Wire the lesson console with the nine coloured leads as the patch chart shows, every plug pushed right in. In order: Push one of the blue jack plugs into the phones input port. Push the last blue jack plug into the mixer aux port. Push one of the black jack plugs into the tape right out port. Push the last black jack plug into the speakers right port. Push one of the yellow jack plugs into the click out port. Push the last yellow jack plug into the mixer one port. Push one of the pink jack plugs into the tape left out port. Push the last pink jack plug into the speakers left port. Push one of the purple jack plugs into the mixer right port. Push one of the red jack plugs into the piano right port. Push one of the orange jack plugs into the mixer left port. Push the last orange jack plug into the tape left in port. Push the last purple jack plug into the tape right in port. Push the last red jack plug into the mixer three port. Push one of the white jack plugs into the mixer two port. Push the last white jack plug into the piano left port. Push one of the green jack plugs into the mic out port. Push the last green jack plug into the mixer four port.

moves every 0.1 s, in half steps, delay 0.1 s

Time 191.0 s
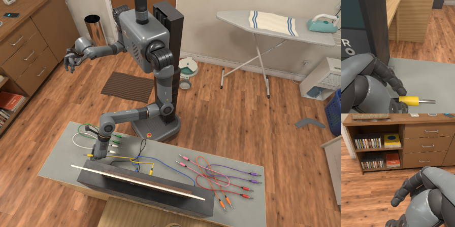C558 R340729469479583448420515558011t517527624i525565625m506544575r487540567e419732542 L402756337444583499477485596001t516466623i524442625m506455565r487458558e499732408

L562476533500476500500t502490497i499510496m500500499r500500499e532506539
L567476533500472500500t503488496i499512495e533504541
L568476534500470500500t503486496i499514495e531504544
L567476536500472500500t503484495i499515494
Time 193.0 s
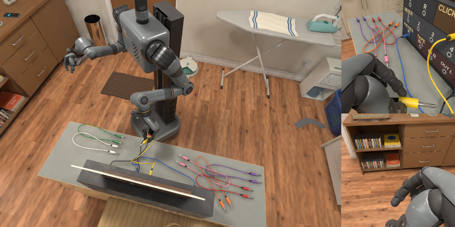C558 R340729469479583448420515558011t517527624i525565625m506544575r487540567e419732542 L480736353471583452406485530000t514465624i524443625m506455563r486457557e530725442

L567484477500472500500e491504496
L564480470500472500500e488510482
L563486465501472498500t503489497i499510496
L563496462499472497500t503487496i499512495
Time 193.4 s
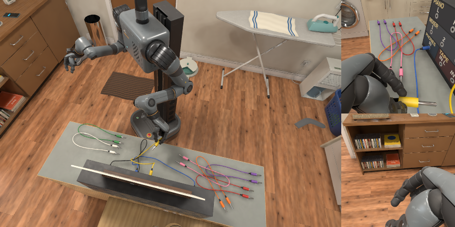C558 R340729469479583448420515558011t517527624i525565625m506544575r487540567e419732542 L493733349480583448402484513000t514465624i524443625m506455563r486457557e528726441

L562508459498474499500t503485495i499514494
L560516458500474500500t504483494i499515494e493506474
L559518457500472500500t504485495i499513495e494506468
L560518455498472499500t504484495i499515494
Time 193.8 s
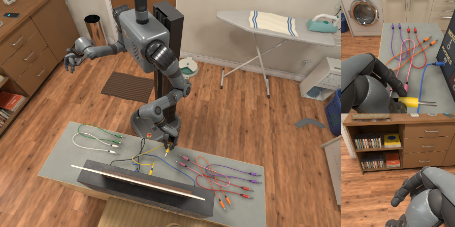C558 R340729469479583448420515558011t517527624i525565625m506544575r487540567e419732542 L508735339492583445402485490000t514465623i524443625m506455563r486457557e525729433

L560520455498474499500t504482494i498517493
L560520455500474500500t504481493i498519492
L558520459500476500500
L553518463498478499500t506481493
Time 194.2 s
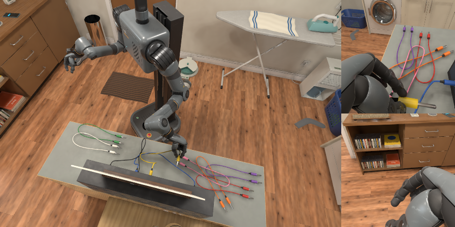C558 R340729469479583448420515558011t517527624i525565625m506544575r487540567e419732542 L522740329503583445406485471000t512464623i524444625m506455563r486457557e522730426

L539512473498482499500
L524506482500490500500
L510502492500496500500t505487495
hold
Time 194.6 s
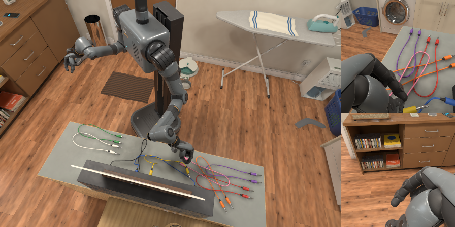C558 R340729469479583448420515558011t517527624i525565625m506544575r487540567e419732542 L530742324509583445409485461000t514457621i524452622m506455563r486457557e521730421

L500500500t503502503i500497503m500501512r500502510
hold
Lt503500502i500499502
Lt503495499i500506498r500500502
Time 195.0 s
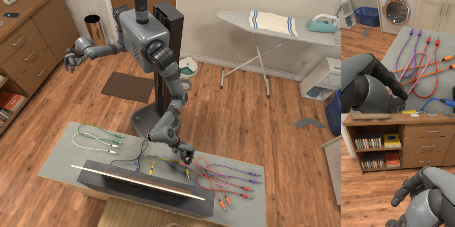C558 R340729469479583448420515558011t517527624i525565625m506544575r487540567e419732542 L530742324510583445409485461000t515459624i524448625m506457573r487460565e521730421

L499510502498500499500t502497498i500503498
L498528506494498498500t501505499i500494500
L497554512489496498500t502511500i502482502
L496576514483494496500t501512500i501484500e494506551
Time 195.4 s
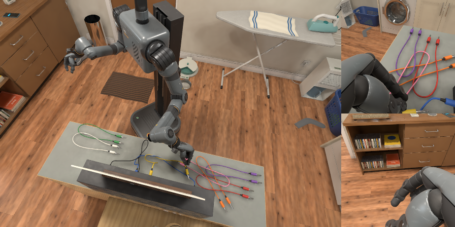C558 R340729469479583448420515558011t517527624i525565625m506544575r487540567e419732542 L530745324510582444409485461000t515461623i524450625m506456575r487460566e520730423

L496572514483494496500i501490499e495502544
L495550511489496498500i500497499
L498528506
L501510503498500499500
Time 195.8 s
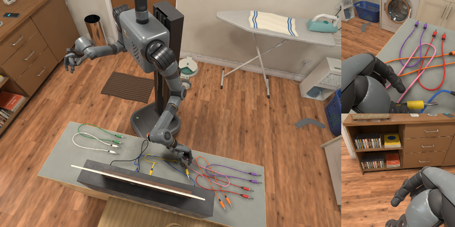C558 R340729469479583448420515558011t517527624i525565625m506544575r487540567e419732542 L529759327515576436410483459010t516472623i525435625m506456575r487460566e519731432

hold
hold
L503502485503500502500
L506506468508502503500
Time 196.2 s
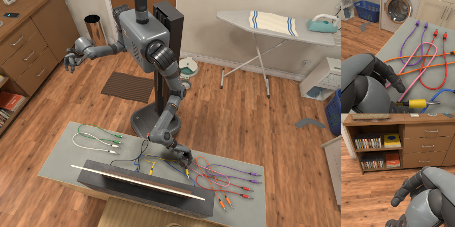C558 R340729469479583448420515558011t517527624i525565625m506544575r487540567e419732542 L529760327515575436410483459011t516473623i525434625m506456575r487460566e518731431

L510508459511502502500
L511510453512502503500
L511510453512502503500
L511512457511500502500e501492446
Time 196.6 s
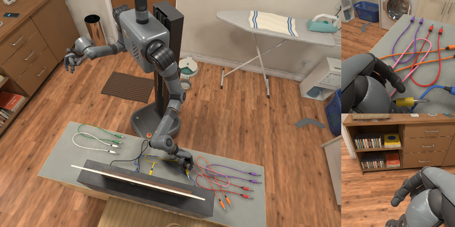C558 R340729469479583448420515558011t517527624i525565625m506544575r487540567e419732542 L531762318512580442410484459011t516473623i525434625m506456575r487460566e517731420

L509518468506500502500
L505522477
L503520488
L503516492500500500500
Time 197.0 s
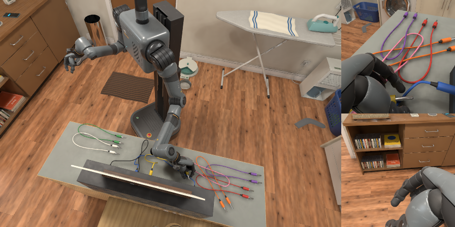C558 R340729469479583448420515558011t517527624i525565625m506544575r487540567e419732542 L532767312511583445410485458011t516473623i525434625m506456575r487460566e517730415

L499512502
L498508511
L496504521
L495502526r500500501
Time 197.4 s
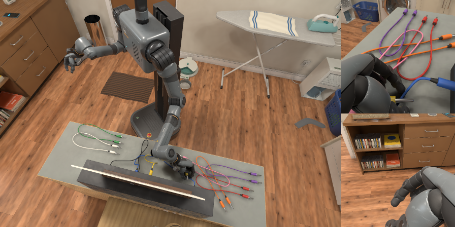C558 R340729469479583448420515558011t517527624i525565625m506544575r487540567e419732542 L532769312511583445410485458011t516473623i525434625m506456575r487460566e517730415

L494500527
L494500527
L497500524
L497500519
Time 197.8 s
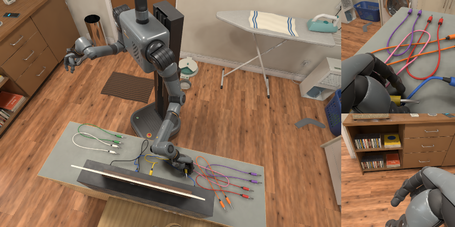C558 R340729469479583448420515558011t517527624i525565625m506544575r487540567e419732542 L531769318511583445410485458011t517473623i525434625m506456575r487460567e517731422

hold
hold
L500500500
hold
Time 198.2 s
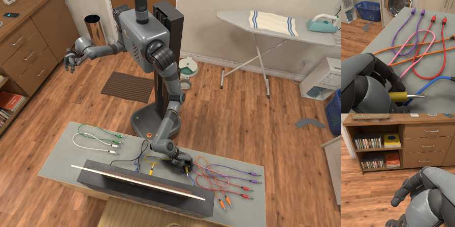C558 R340729469479583448420515558011t517527624i525565625m506544575r487540567e419732542 L531769320511583445410485458011t517473623i525434625m506456575r487460567e517731423

hold
L500504500
L500508500t500501501
L500508500
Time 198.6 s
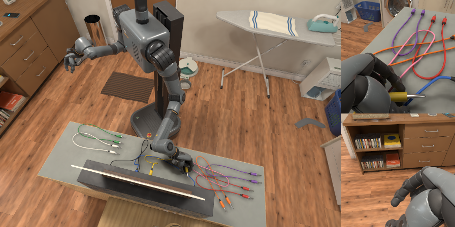C558 R340729469479583448420515558011t517527624i525565625m506544575r487540567e419732542 L531770320511583445410485458011t517473623i525434625m506456575r487460567e517731423

L500506500
hold
Lt500499500
Lt500495499i500501500
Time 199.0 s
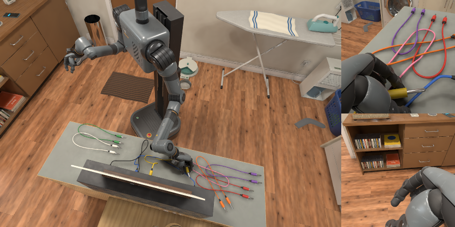C558 R340729469479583448420515558011t517527624i525565625m506544575r487540567e419732542 L531770320511583445410485458012t517474624i525435625m506456575r487460567e517731423

Lt500493499i500504500
hold
Lt500495500i500504500
Lt500496500i500504500
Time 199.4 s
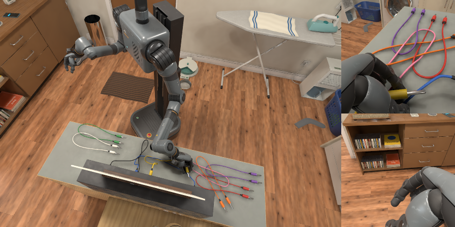C558 R340729469479583448420515558011t517527624i525565625m506544575r487540567e419732542 L531770320512583445410485458006t517468623i525437625m506456575r487460567e517731423

Lt500496500i500504500
Lt500495500i500505500
Lt500495500i500505500
Lt499494500i499505500
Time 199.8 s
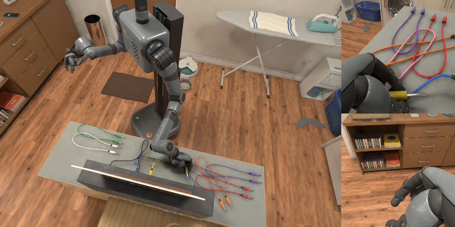C558 R340729469479583448420515558011t517527624i525565625m506544575r487540567e419732542 L531770320511583445410485459000t517465624i524442625m506456575r487460567e517731423

Li500501500
Lt500493498i500506498r500500499
Lt500488496i499511496m500500497r500500497
Lt501485495i499513495
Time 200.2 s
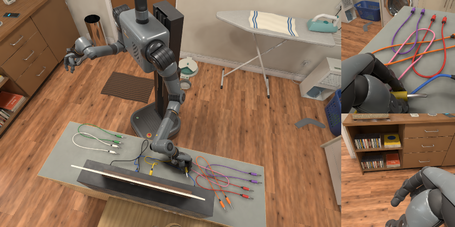C558 R340729469479583448420515558011t517527624i525565625m506544575r487540567e419732542 L530770320511583445410484459000t517464625i524444625m506456575r487460567e517731423

Li499512496m500500497r500500497
Lm500500497r500500497
Lm500500497r500500497
Lm500500497r500500497
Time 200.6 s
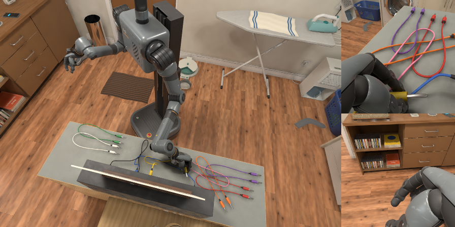C558 R340729469479583448420515558011t517527624i525565625m506544575r487540567e419732542 L530770320511583445410484459000t517463624i524446625m506456570r487459563e517731423

Li499510496m500500498
L502502501t501492497i500505497m500501500r500500501
L503500502t500502499i500496500m500500504r500500504
L502498501t500509499i501489500m500500506r500500506
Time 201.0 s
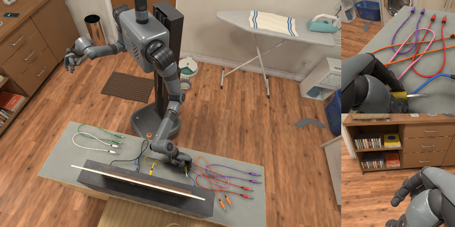C558 R340729469479583448420515558011t517527624i525565625m506544575r487540567e419732542 L530770320511583445410484458000t517463624i524446624m506457569r487459561e517731423

L502496501t500511500i501488501m500499505
L500494500t500510500
L500494500t499506500i500497500
L499494502m500500501
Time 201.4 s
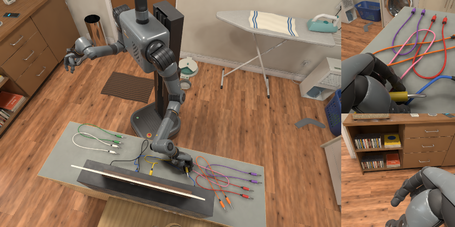C558 R340729469479583448420515558011t517527624i525565625m506544575r487540567e419732542 L531769321511583445410485458013t517474624i525434625m506456574r487459567e517731423

L498492506t499500500i500501500
L499486513t500498500e509498508
L496478517
L497474519
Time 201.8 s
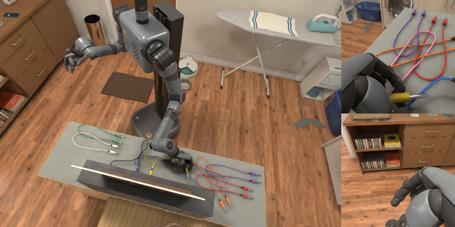C558 R340729469479583448420515558011t517527624i525565625m506544575r487540567e419732542 L530767322511583445410485458013t517475624i525434625m506456575r487459567e518731425

L497476519t500499500
L497482515
L497488508
hold
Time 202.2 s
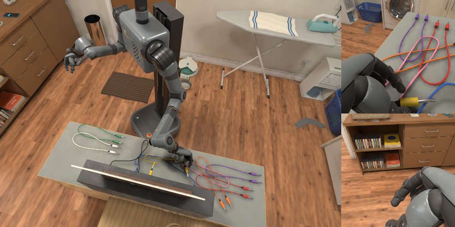C558 R340729469479583448420515558011t517527624i525565625m506544575r487540567e419732542 L530762326511583445410485458012t517473624i525435625m506456575r487459567e518731427

hold
hold
L503502485500504500500
L505506470500506500500t500497500i500503500
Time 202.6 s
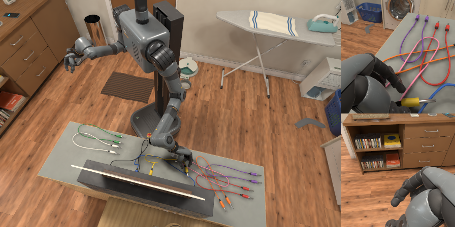C558 R340729469479583448420515558011t517527624i525565625m506544575r487540567e419732542 L530762325511583445410485459012t517473624i525435625m506456575r487459567e518731427

L508512462500506500500t500497499i499504499m500500499
L505518463500506500500t500493499i499508498m500500497r500500498
L504520472t500499500i500501500m500501500r500501500
L504520483500502500500t501497499i500503499m500501500r500500499
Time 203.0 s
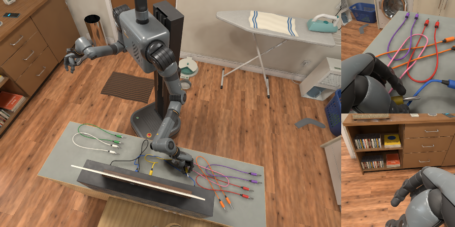C558 R340729469479583448420515558011t517527624i525565625m506544575r487540567e419732542 L531766317509583445408485463004t517468623i525441624m506456573r487460566e518731421

L502518489t500502501i500497501m500500502r500500501e504498493
L500516496e505498496
L498510506
L498506518
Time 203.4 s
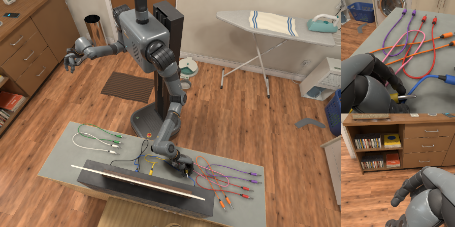C558 R340729469479583448420515558011t517527624i525565625m506544575r487540567e419732542 L531769316508583445408485463007t517470624i525438625m506456575r487460566e519730421

L497502527
L496500528
L497500527
L497500519
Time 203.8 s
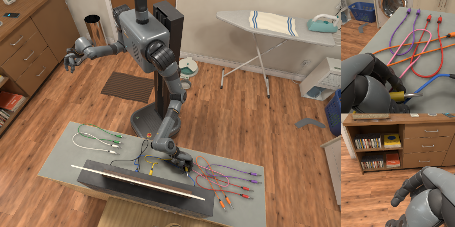C558 R340729469479583448420515558011t517527624i525565625m506544575r487540567e419732542 L530769321508583445408485463007t517470624i525438625m506456575r487460567e519731425

L498500511
L500500504t499499499
hold
hold
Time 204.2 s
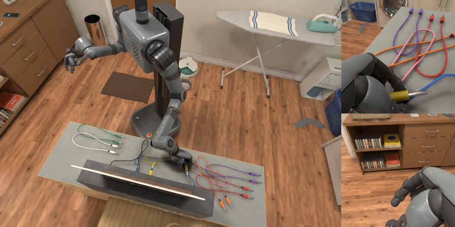C558 R340729469479583448420515558011t517527624i525565625m506544575r487540567e419732542 L530769323508583445408485463007t517470623i525438625m506456575r487460567e519731427

hold
L500504500
L500508500
L499508502
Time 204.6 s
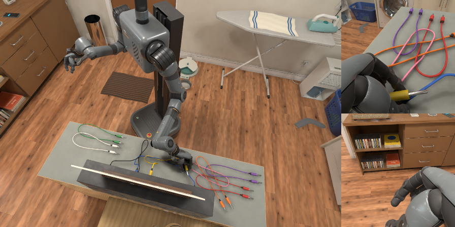C558 R340729469479583448420515558011t517527624i525565625m506544575r487540567e419732542 L530770323508583445408485463007t517470623i525438625m506456575r487460567e519731427

L499506502
Lt498499500
hold
Lt499498500i500503500
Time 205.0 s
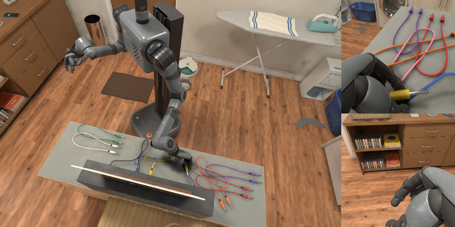C558 R340729469479583448420515558011t517527624i525565625m506544575r487540567e419732542 L530770323509583445408485463007t517470623i525438625m506456575r487460567e519731427

Lt500496500i500505500
Lt500496500i500505500
Lt500495500i500506500
Lt499495500i499506500
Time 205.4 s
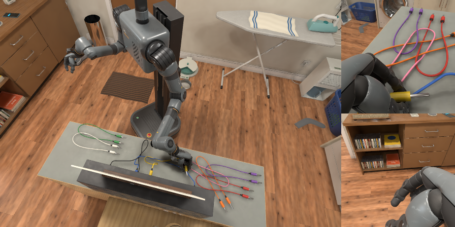C558 R340729469479583448420515558011t517527624i525565625m506544575r487540567e419732542 L530770323509583445408485463002t517467624i524442625m506456575r487460567e519731427

Lt499495500i499507500
Lt500496499i500506498
Lt500490497i499511496m500500498r500500499
Lt501486496i499515495m500500497r500500497
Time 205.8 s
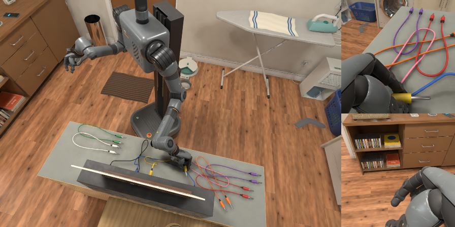C558 R340729469479583448420515558011t517527624i525565625m506544575r487540567e419732542 L530770323509583445408485463000t517466624i524445626m506456575r487460567e519731427

Lt501485496i499514495m500500497
Lm500500497r500500497
Lm500500497r500500497
Lm500500497r500500497
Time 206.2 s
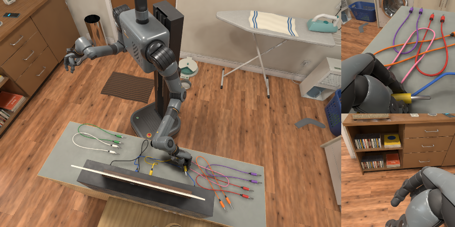C558 R340729469479583448420515558011t517527624i525565625m506544575r487540567e419732542 L530770323508583444408485463000t517466624i524446626m506456571r487460562e519731427

hold
Lm500500497r500500497
Lt501485495i499515494m500500497
Lt501484495i499516494m500500497r500499497
L500502500t501483495m500500497
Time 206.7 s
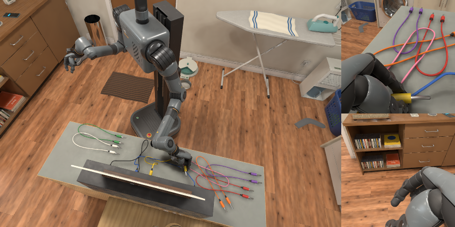C558 R340729469479583448420515558011t517527624i525565625m506544575r487540567e419732542 L530770323508583444408484463000t517466624i524446626m506456567r487459559e519731427

Li499516493
L500500500m500499498r500499499
hold
hold
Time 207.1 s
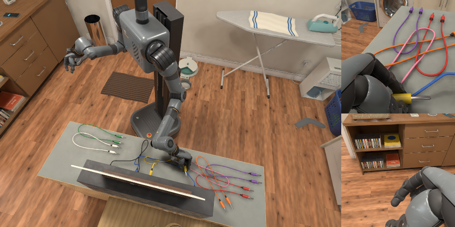C558 R340729469479583448420515558011t517527624i525565625m506544575r487540567e419732542 L530770323508583445408485463000t516466624i524447625m506456564r487458557e519731427

L502500501
L502498501
L502492501
L499482502t502485495i499513495
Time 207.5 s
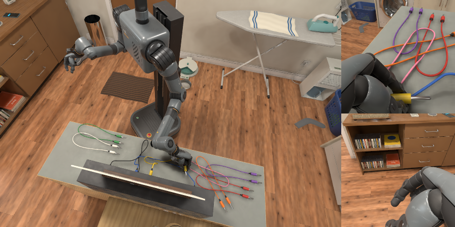C558 R340729469479583448420515558011t517527624i525565625m506544575r487540567e419732542 L530769323508583445408485463000t516465624i524447625m506455563r486458557e519731427

L499468502t501489497i499509497
L502458501t502491497i500508497m500500501e510496495
L500452500r500500501e512494493
L500454500m500500502
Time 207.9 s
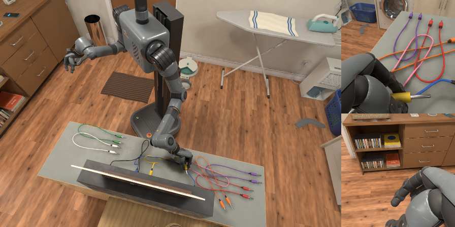C558 R340729469479583448420515558011t517527624i525565625m506544575r487540567e419732542 L530761323508583445408485463000t516465624i524448625m506455564r486458557e520730427

L500464500
L500476500
hold
L499496502
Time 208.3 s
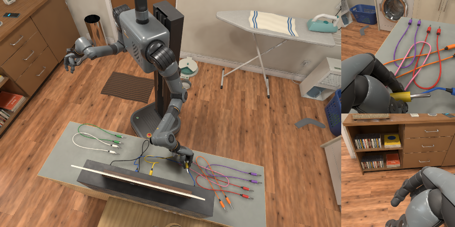C558 R340729469479583448420515558011t517527624i525565625m506544575r487540567e419732542 L530756323508583445408485463000t516464623i524448625m506455565r487458558e520730426

hold
hold
hold
hold
L494502494500504500500
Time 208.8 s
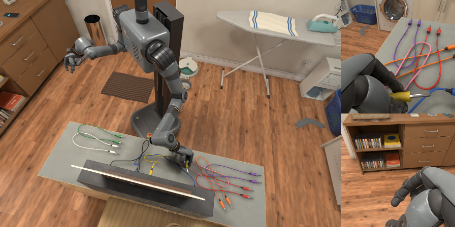C558 R340729469479583448420515558011t517527624i525565625m506544575r487540567e419732542 L530756323508583445408485463000t516463623i524448625m506455565r487458558e520730426

L487504487500508500500
L475508477500516500500
L464510467500522500500
L458514461500526500500e506496480
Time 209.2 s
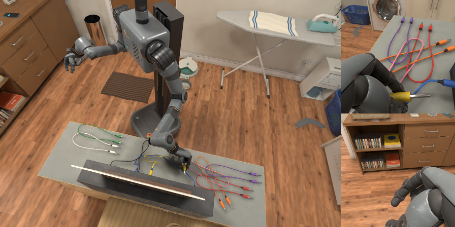C558 R340729469479583448420515558011t517527624i525565625m506544575r487540567e419732542 L525757319503583444405485473000t516463623i524448625m506455565r487458558e520730423

L458516461500526500500e507496481
L469520471500520500500t501492498m500501500r500500501e503498485
L479522481500512500500t501490498i499509497e500500493
L489526491500506500500t501492498i499508497m500500499r500500499
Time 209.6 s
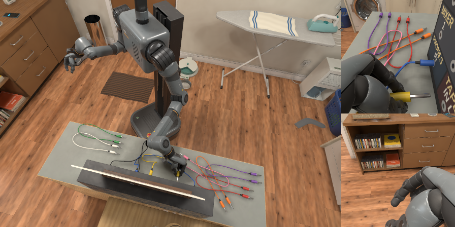C558 R340729469479583448420515558011t517527624i525565625m506544575r487540567e419732542 L518762312495583445402485487000t515463623i524448625m506456566r487458558e521730420

L497530498i499507498r500500499
L500530500
L500528500m500500501r500500501
L500520500
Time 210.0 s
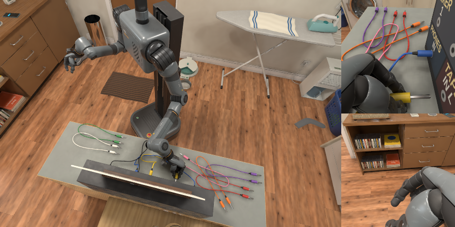C558 R340729469479583448420515558011t517527624i525565625m506544575r487540567e419732542 L517768312494583445402485488000t515464624i524447626m506455565r487458558e520730420

L500512500t502492498
Lt502496499i500503498m500501502r500501502
Lt502503499i500495499m500500505r500501505
Lt502507500i501489500m500500506r500501505
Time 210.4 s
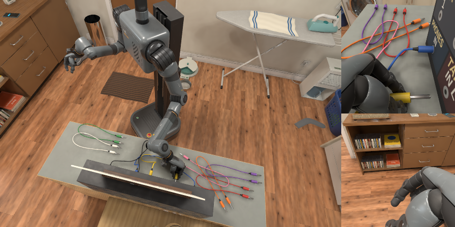C558 R340729469479583448420515558011t517527624i525565625m506544575r487540567e419732542 L517770312494583445402485488000t516464623i524447625m506456568r487459561e520730421

Lt501508500i501488500m500500506r500501505
Lm500500505r500501504
Li500497500
hold
